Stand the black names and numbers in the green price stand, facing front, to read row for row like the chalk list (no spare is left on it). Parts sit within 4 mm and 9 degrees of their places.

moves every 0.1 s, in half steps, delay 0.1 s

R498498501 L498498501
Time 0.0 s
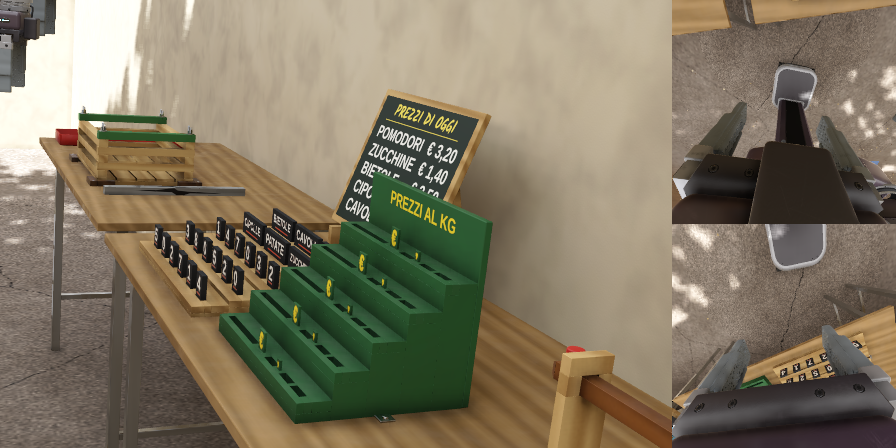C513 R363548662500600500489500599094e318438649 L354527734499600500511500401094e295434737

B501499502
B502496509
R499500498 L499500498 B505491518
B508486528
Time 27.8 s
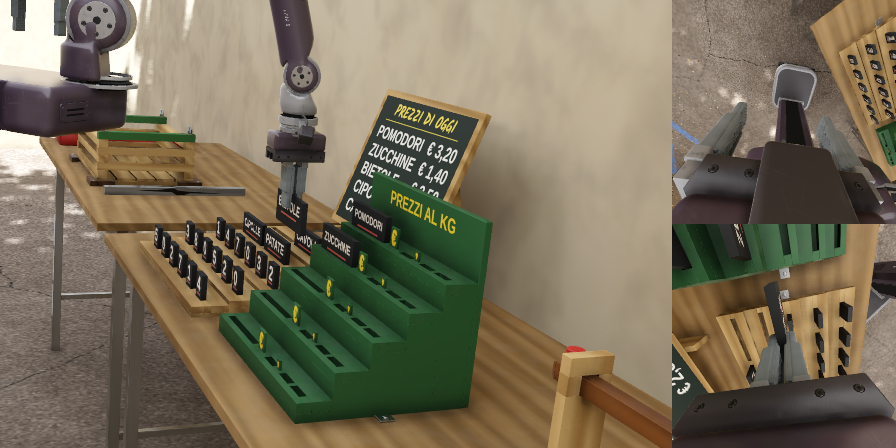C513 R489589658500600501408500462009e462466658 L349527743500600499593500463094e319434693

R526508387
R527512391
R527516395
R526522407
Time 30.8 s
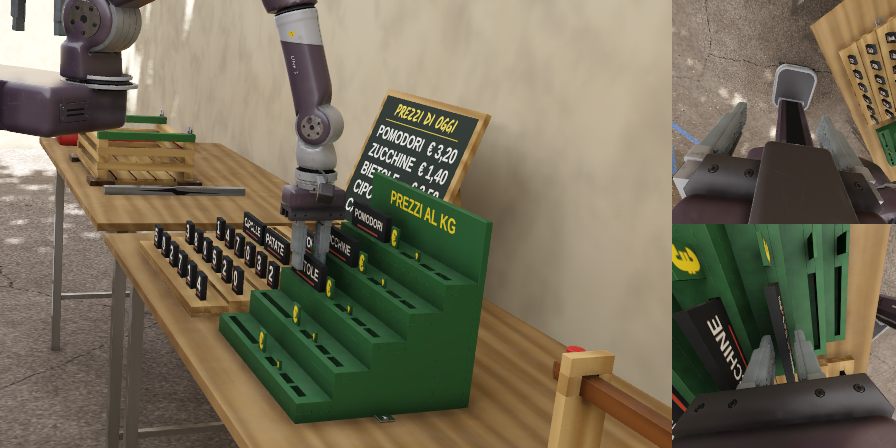C513 R499606621500600500408501462028e470484630 L349527743500600499593500463094e319434693

R498498501
R498496501
R498492501
R498476501
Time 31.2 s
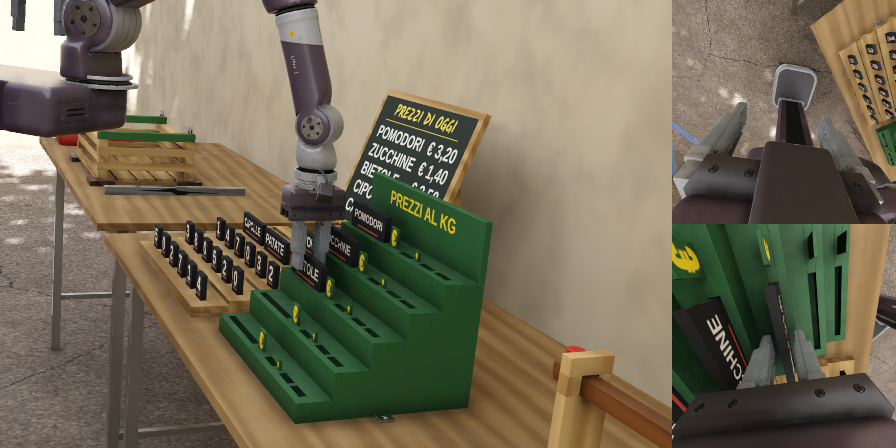C513 R499606622500600500408501462028e470484631 L349527743500600499593500463094e319434693

R496454502
R488450521
R476460548
R465480577
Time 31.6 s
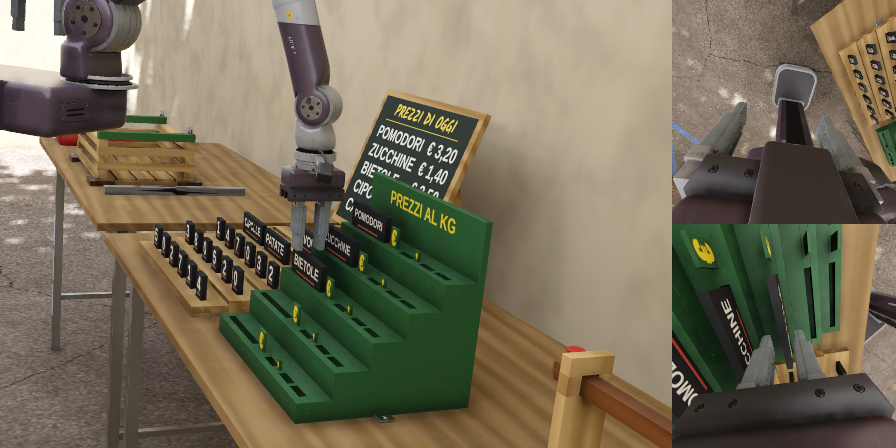C513 R497597625501600500408501462028e468477632 L349527743500600499593500463094e319434693

R460500595
R457508603
R457510605501500502500
R460510606
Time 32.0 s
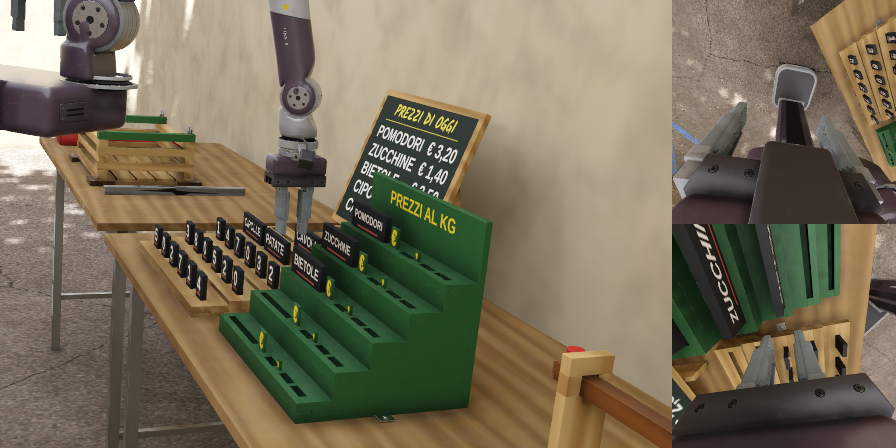C513 R489597645501600500408500462028e466473645 L349527743500600499593500463094e319434693

R461510608
R464510609
R466510610
R469508611
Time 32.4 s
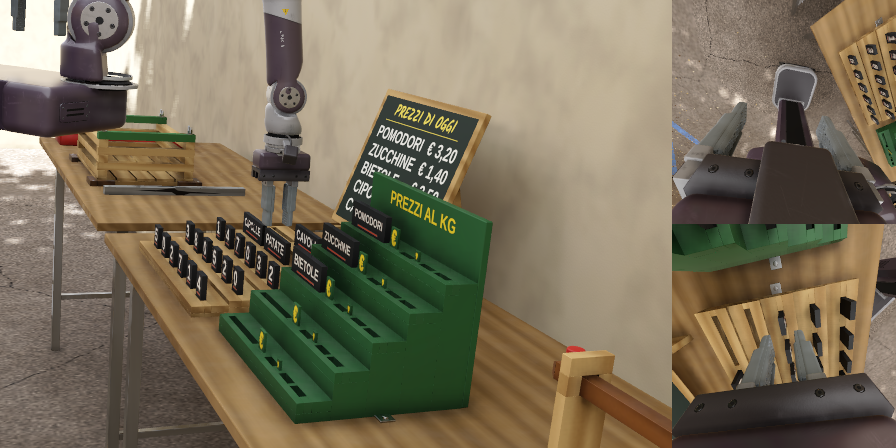C513 R482599668500600499408500462028e465473663 L349527743500600499593500463094e319434693

R471508610
R473508609
R473510611
R475510610
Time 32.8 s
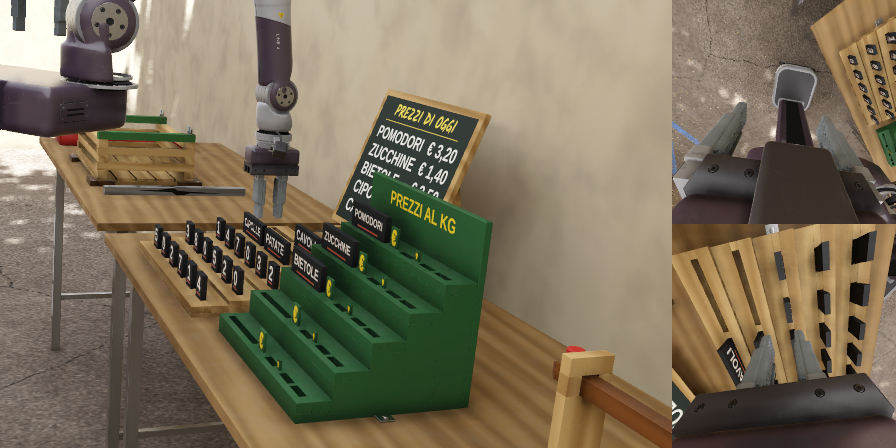C513 R476602692500600499408500462028e461475681 L349527743500600499593500463094e319434693

R476508612
R479508613
R479508613
R480508610
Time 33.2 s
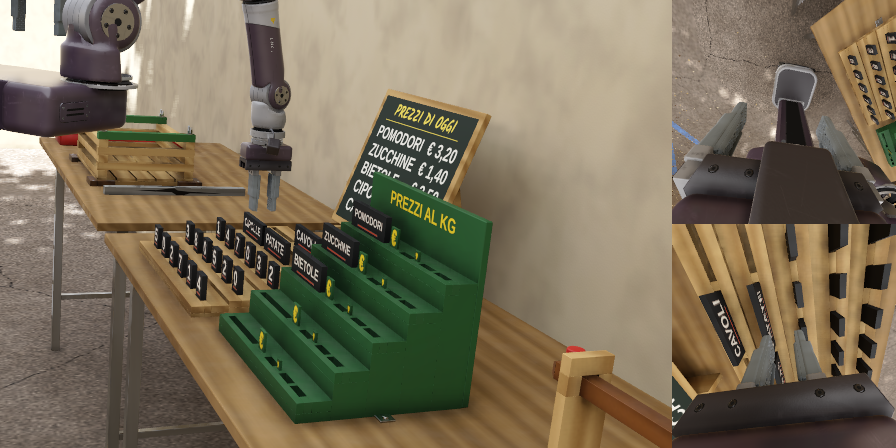C513 R472604716500600499408500462028e454480697 L349527743500600499593500463094e319434693

R480508610
R480514610
R480524606
R484546582503500501500
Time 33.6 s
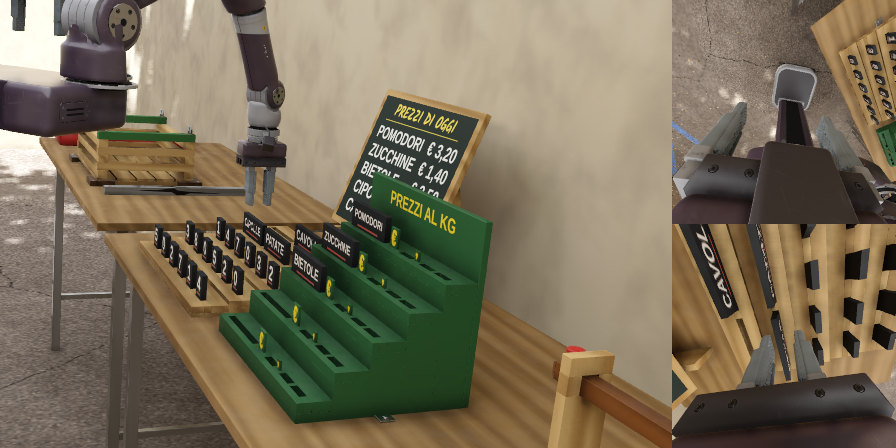C513 R468607740500600499408500462028e447487710 L349527743500600499593500463094e319434692

R491568548
R496566521
R501548506
R500526500
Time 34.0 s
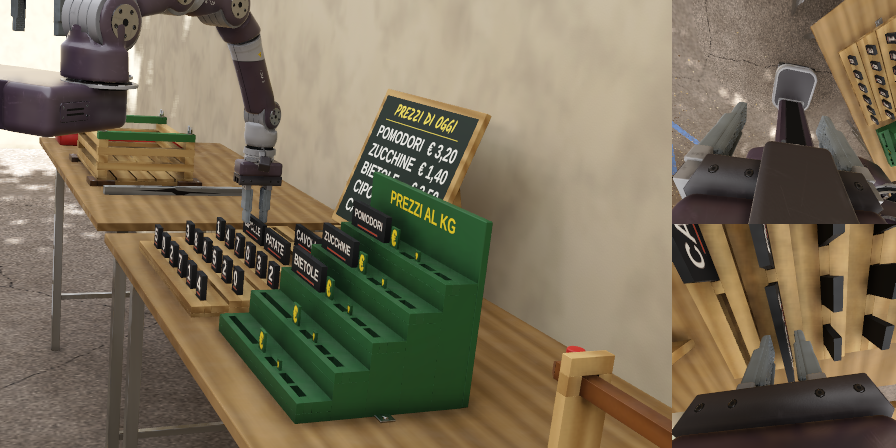C513 R467620749500600499408499462028e446502717 L349527743500600499593500463094e318434692

hold
hold
hold
R499498498500500500472
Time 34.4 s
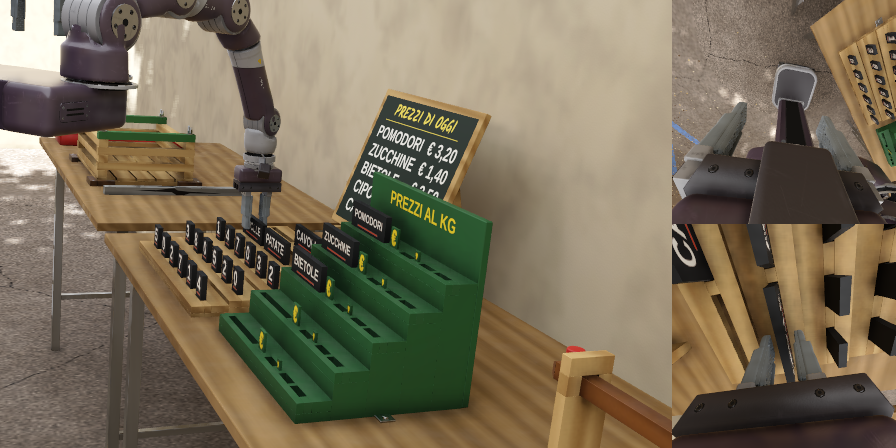C513 R467622749500600500408500462028e446505717 L349527743500600499593500463094e318434692

hold
hold
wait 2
R497494499
R497480499
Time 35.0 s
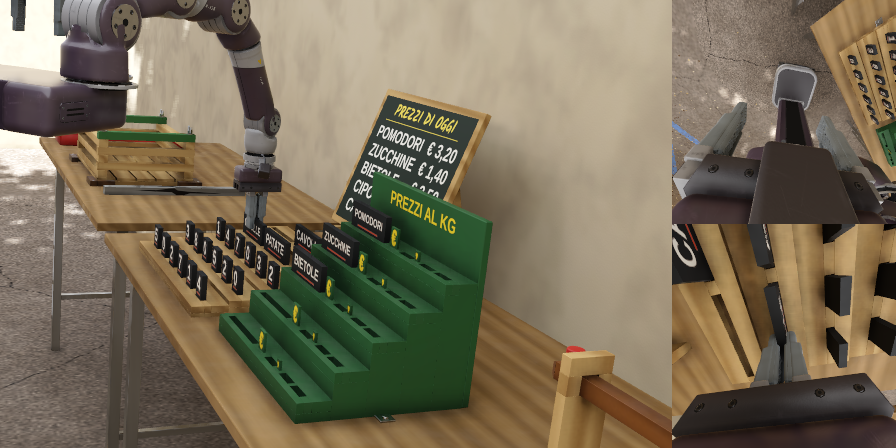C513 R467622749500600500408500462009e446505717 L349527743500600499593500463094e318434692

R499448498
R498420496
R497400488
R497390479
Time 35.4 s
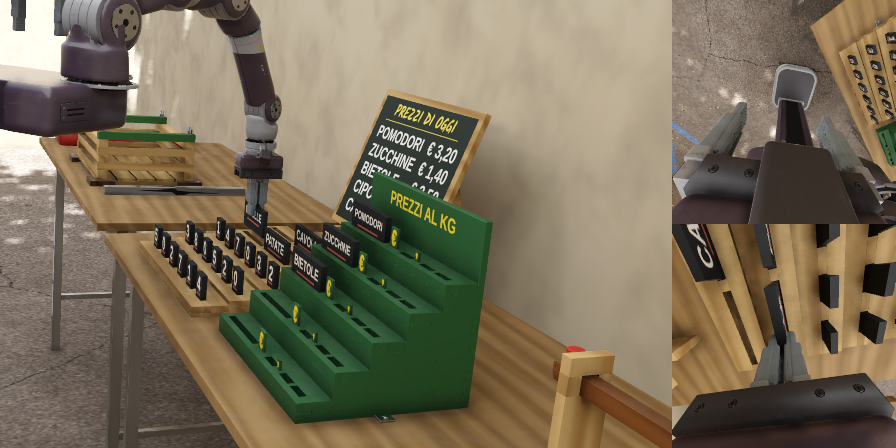C513 R467612749500600500408500462009e445496715 L349527743500600499593500463094e318434692

R498392461
R499406444
R499434419
R500464399
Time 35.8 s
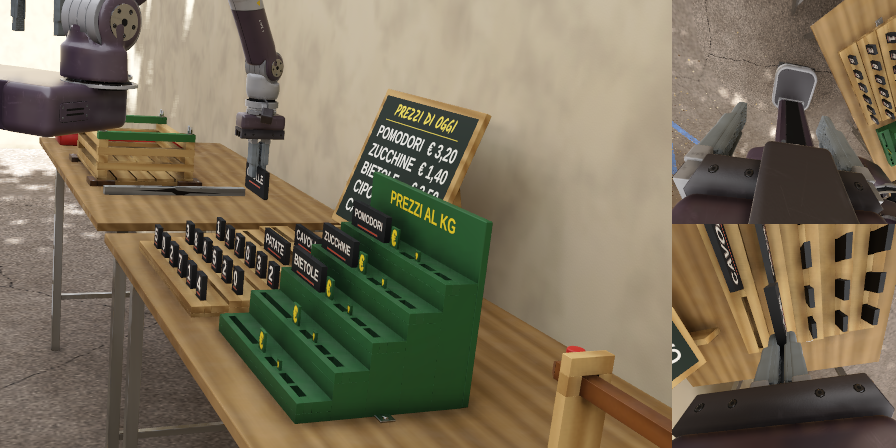C513 R467590742500600500408501462009e442476707 L349527743500600499593500463094e318434692

R501490390
R502508387e524476456 Le499500498
R506516387
R510518386
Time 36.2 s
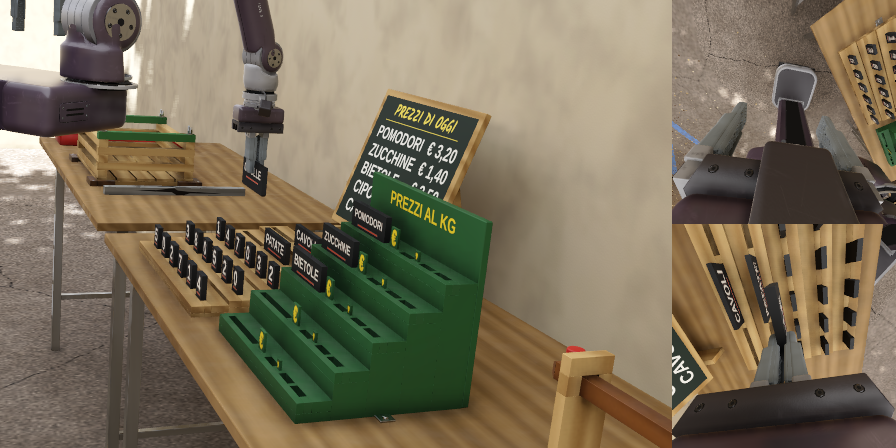C513 R467587719500600501408500462009e445466696 L349527743500600499593500463094e319434692

R512518387
R514516386499500498500
R516516385
R517516387
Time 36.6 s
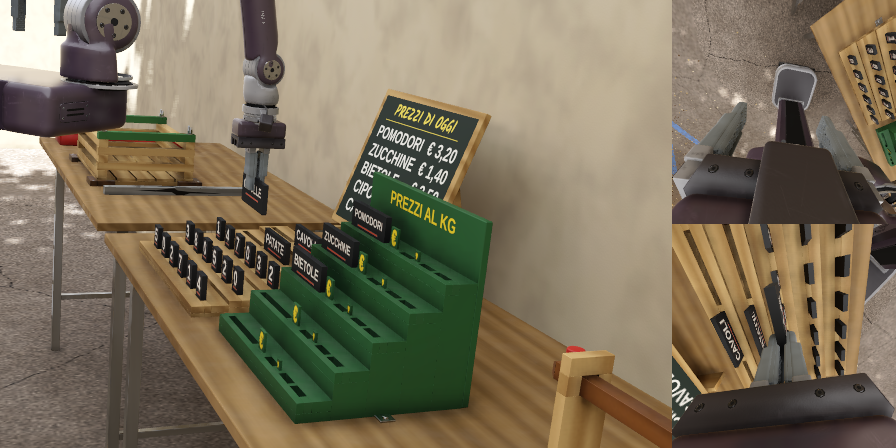C513 R470591695500600501408500462009e452466684 L349527743500600499593500463094e319434693

R520518388
R521518385
R523516386
R523516386
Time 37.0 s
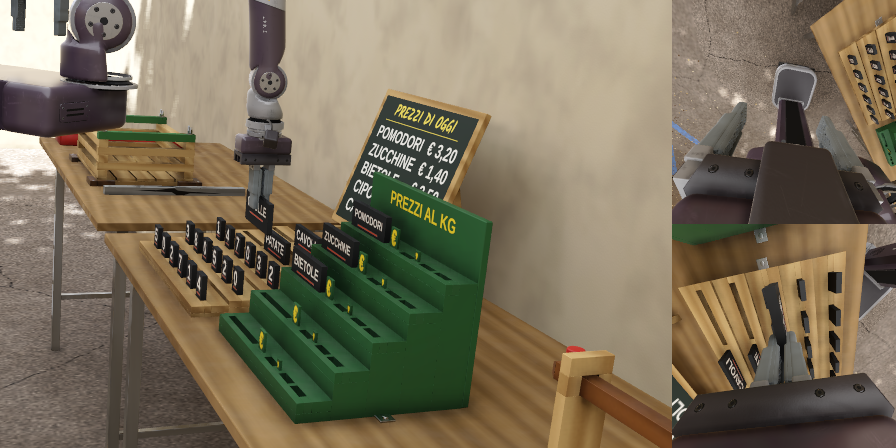C513 R474594672500600501408500461009e460468667 L349527743500600499593500463094e319434693

R524516388
R522516389
R522518389497500499500
R524520388
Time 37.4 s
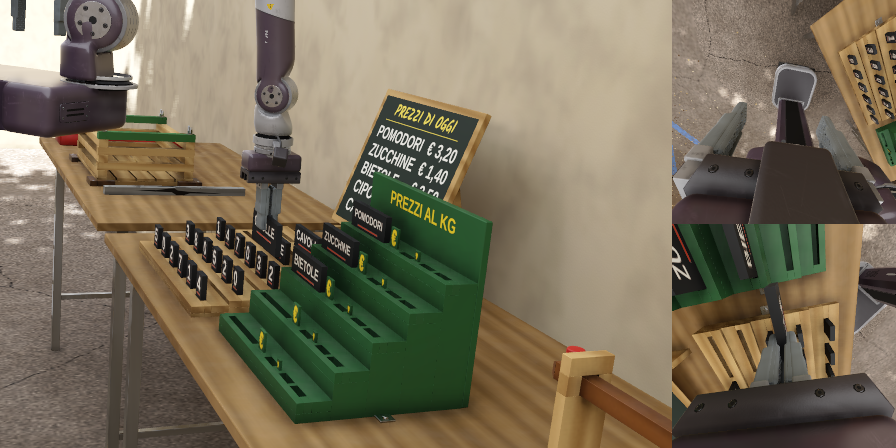C513 R480598648500600501408500462009e464472648 L349527743500600499593500463094e319434693

R525522390
R524524397
R519528412
R514532434
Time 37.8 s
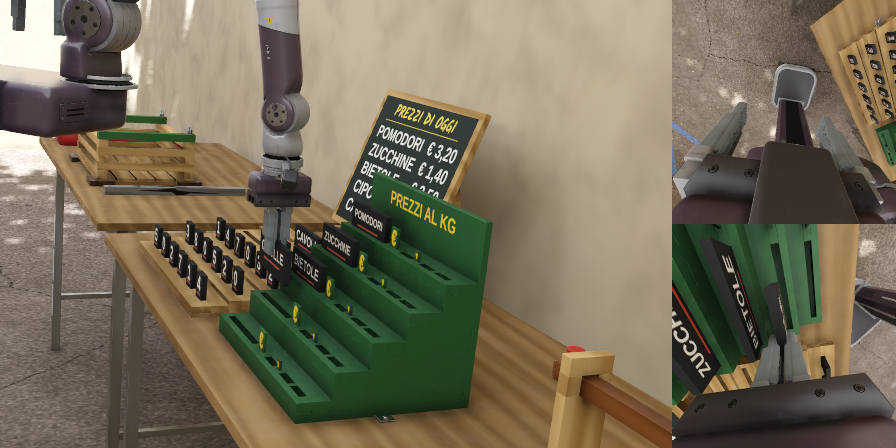C513 R485603625500600501408500462009e465478631 L349527743500600499593500463094e319434693

R507532466
R500526491
R498514501
hold
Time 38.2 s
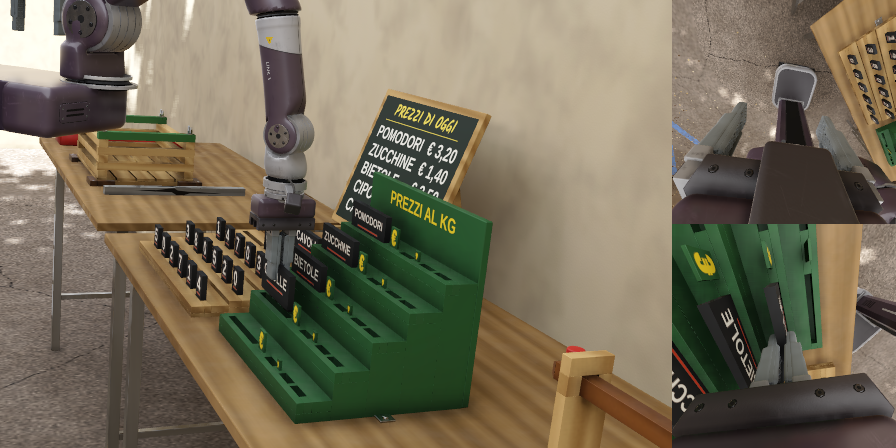C513 R487610616500600501408500462009e467485625 L349527743500600499593500463094e318434692

hold
hold
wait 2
R499498503
hold
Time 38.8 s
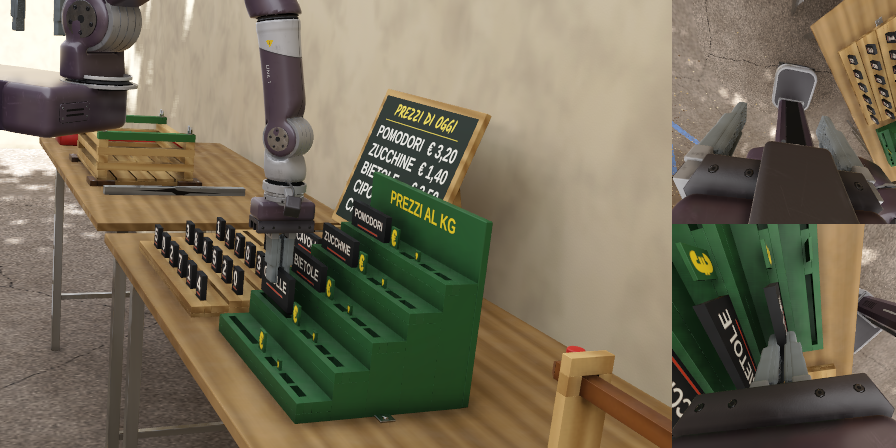C513 R487611616500600500408500462009e467486625 L349527743500600499593500463094e319434692

hold
hold
R498502501
R498506501
R496508502
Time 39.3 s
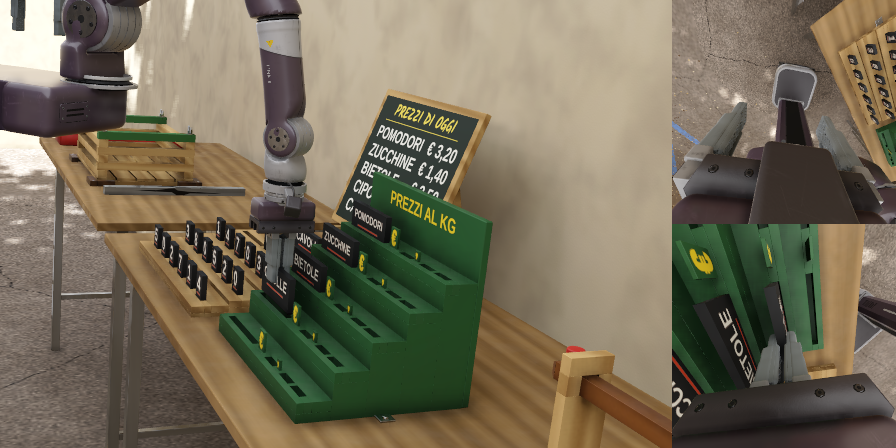C513 R487611617500600500408500462009e467486625 L349527743500600499593500463094e319434692

R496508502
R498510501
R500510500
R500508500
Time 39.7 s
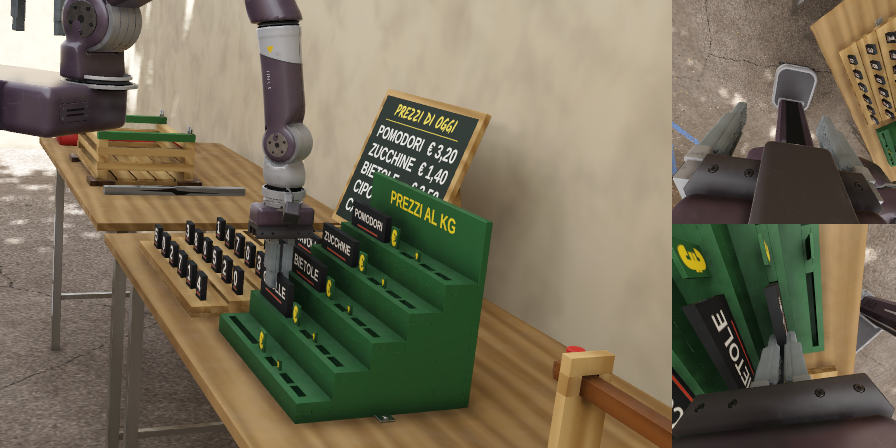C513 R487614617500600500408500462009e468488624 L349527743500600499593500463094e319434692

R498508501
R498508501
hold
hold
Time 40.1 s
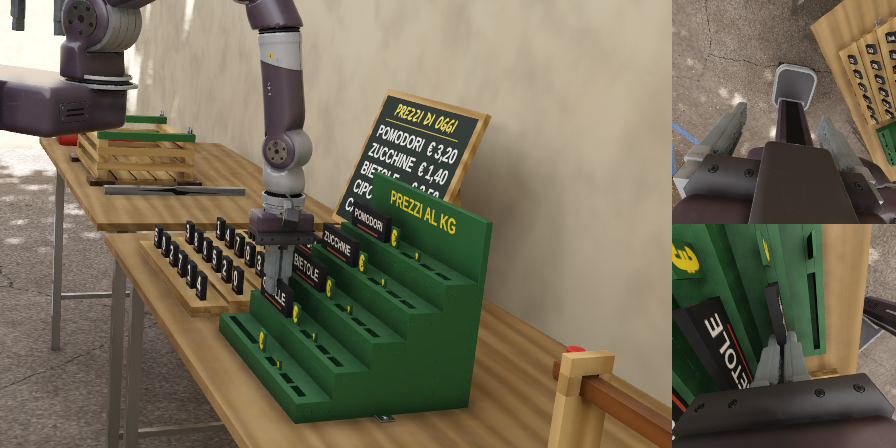C513 R487616617500600500408500462009e468491624 L349527743500600499593500463094e319434692

R498498501500500500519
hold
hold
hold
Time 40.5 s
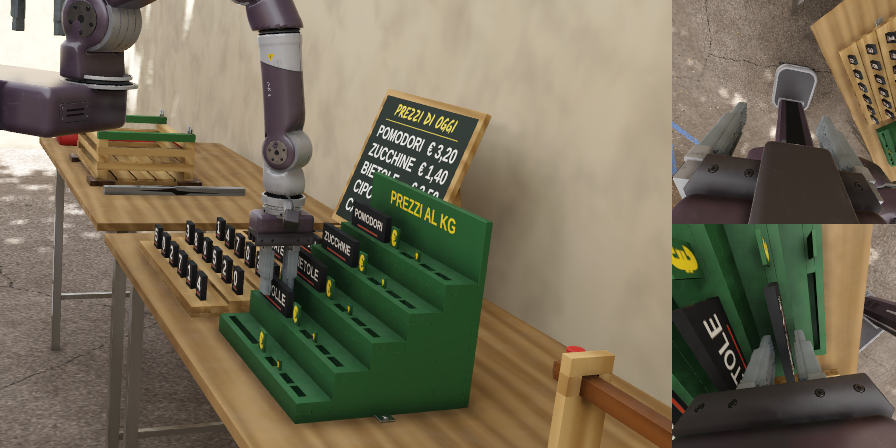C513 R487616617500600500408500462028e469491624 L349527743500600499593500463094e319434692

hold
R498496501
R498492501
R498472501
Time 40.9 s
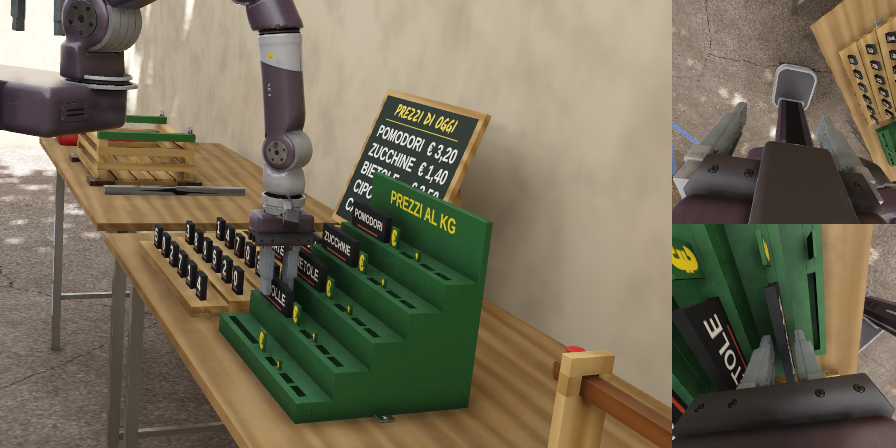C513 R487616617500600500408500462028e468491624 L349527743500600499593500463094e319434692

R498446501
R495424513
R493414527
R492434554
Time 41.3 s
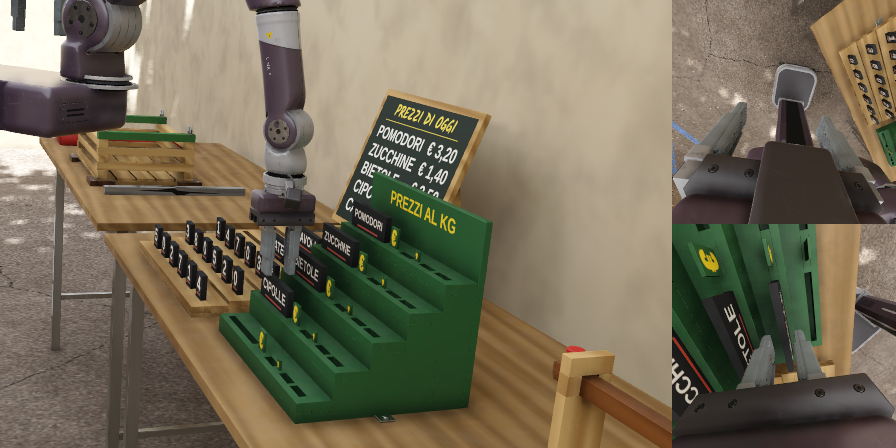C513 R487606618500600500408500462028e465481626 L349527743500600499593500463094e319434693

R489464582
R491490601
R494500608
R495504610
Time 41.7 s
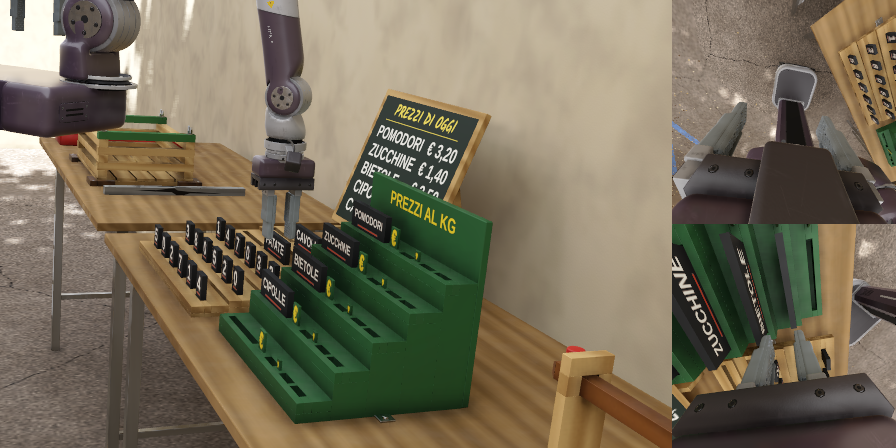C513 R486596633500600500408500462028e463472638 L349527743500600499593500463094e319434692

R498504611
R500504612
R504504610
R508504610
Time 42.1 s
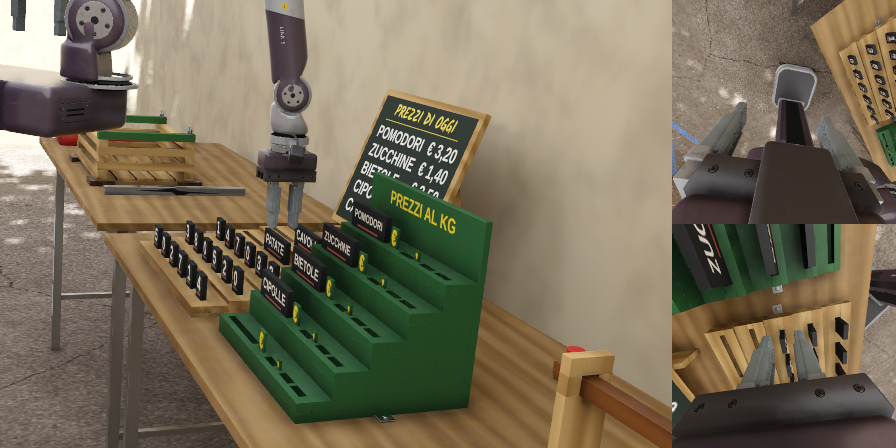C513 R486597657500600499408500462028e465472656 L349527743500600499593500463094e319434692

R511502611
R511502611
R513502611
R515504610
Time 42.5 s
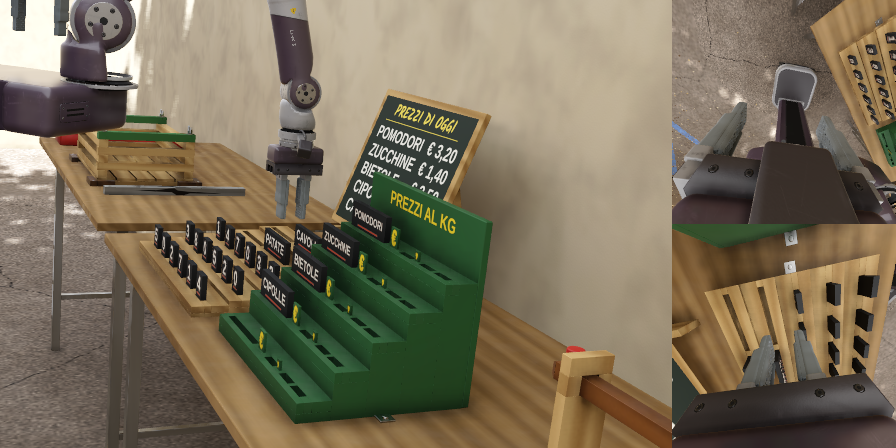C513 R489598680500600499408500462028e464475672 L349527743500600499593500463094e319434692

R516504609
R518504608
R519504605
R517522600
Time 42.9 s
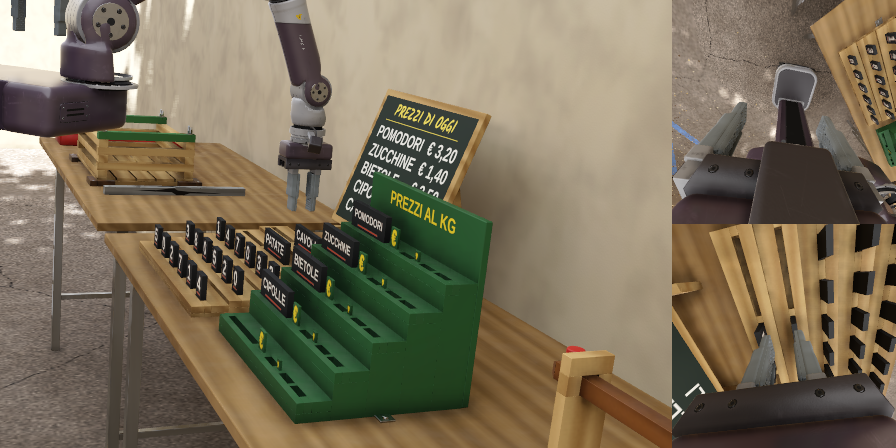C513 R493599703500600499408500462028e463480686 L349527743500600499593500463094e319434692

R513548586
R509570558
R504582529
R501570508
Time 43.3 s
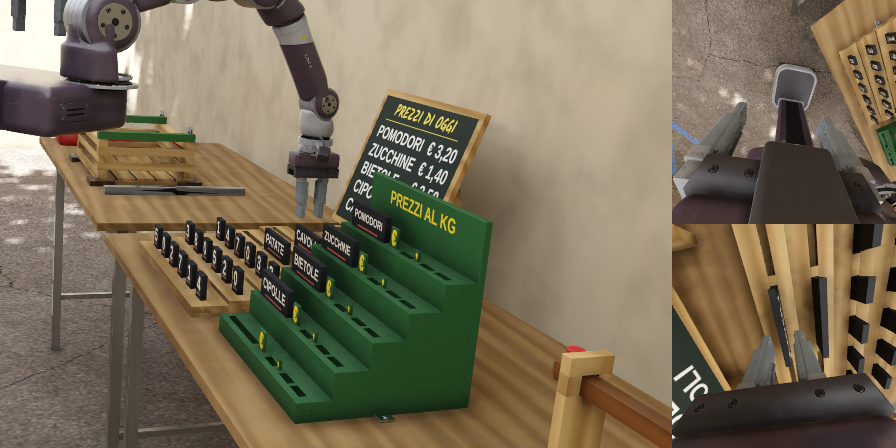C513 R497609721500600499408499462028e463494697 L349527743500600499593500463094e318434692

R498548501
R497524499
hold
hold
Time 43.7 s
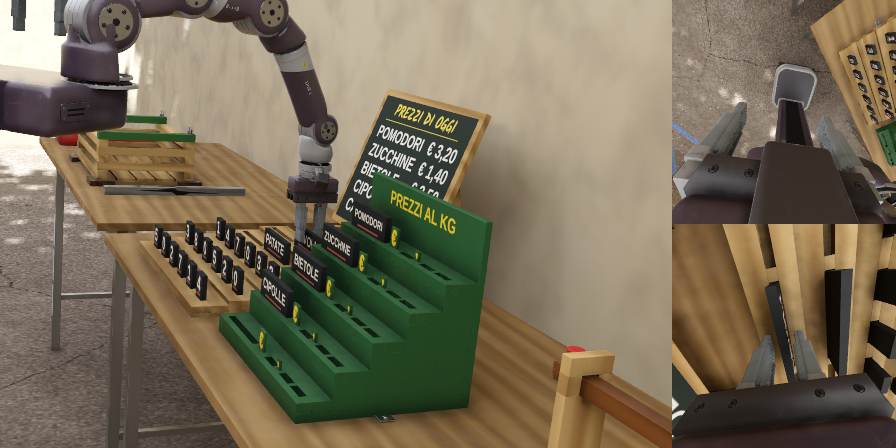C513 R497620722500600499408500462028e465504698 L349527743500600499593500463094e318434692

hold
hold
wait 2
R497498497
hold
